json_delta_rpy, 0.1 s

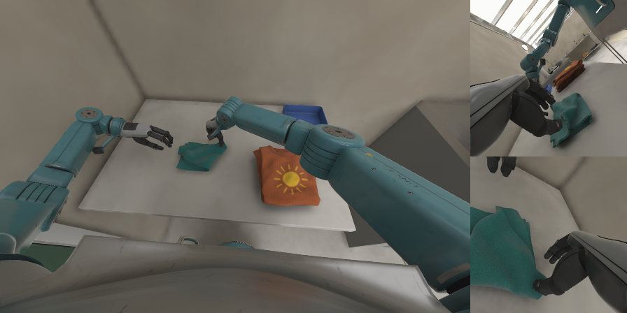R 546 119 883, -7 -5 -100, 74 67 -8, 47, tips 15 16 125, 21 77 126, 4 77 126. L 460 299 937, 5 -53 -85, -7 84 -53, 34, tips 15 -23 124, 21 -71 125, 4 -72 126. Base. Head 5 56. Camera 122 6 1401, 56 4 -83, 8 -100 0

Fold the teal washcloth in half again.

{"right": {"position": {"x": 0.2, "y": 0.0, "z": -4.8}}, "left": {"grip": 0.36}}
